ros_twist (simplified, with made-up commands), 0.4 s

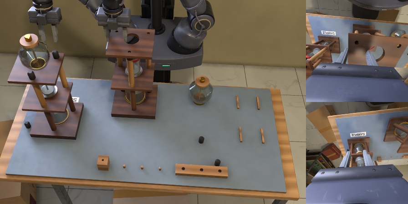R 315 -399 319, 26 0 -97, 0 100 0, 38. L 361 -123 381, 1 0 -100, 0 100 0, 52. Base. Camera 1317 86 1280, -60 -5 -80, -7 100 0

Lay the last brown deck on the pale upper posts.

right_twist: {linear: {x: 0.000, y: 0.000, z: 0.000}, angular: {x: 0.00, y: 0.00, z: 0.00}}
right_gripper: {position: 0.038}
left_twist: {linear: {x: 0.000, y: 0.000, z: -0.045}, angular: {x: 0.00, y: 0.00, z: 0.00}}
left_gripper: {position: 0.043}
cmd_vel: {linear: {x: 0.000, y: 0.000}, angular: {z: 0.000}}
